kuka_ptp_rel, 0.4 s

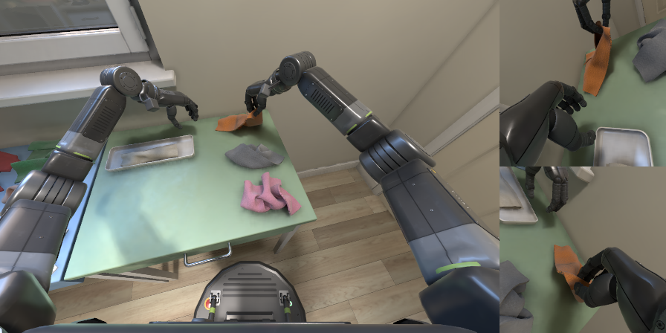R joints 79 16 -59 66 69 -63 -8, 656 -18 883, 5 7 -100, 66 74 8, 3, tips 19 42 122, 20 60 125, 5 60 124, -13 58 122, -28 59 110. L joints 65 37 -39 75 73 -72 -26, 630 228 862, 5 -5 -100, -68 73 -7, 45, tips 15 -17 124, 21 -77 125, 4 -77 125, -13 -78 122, -27 -80 109. Torso joints 215. Base. Head 0 48. Camera 132 1 1290, 57 0 -82, 0 -100 0

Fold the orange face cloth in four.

R: PTP_REL {A1 0.09, A2 -1.41, A3 -0.25, A4 -0.39, A5 -0.10, A6 -0.12, A7 -0.42}
R: GRIP(0.0)
L: PTP_REL {A1 -1.56, A2 2.39, A3 0.95, A4 2.79, A5 0.18, A6 0.06, A7 1.48}
L: GRIP(45.3)
SET_base({forward 4.5, left 0.0, turn_left -1.53})
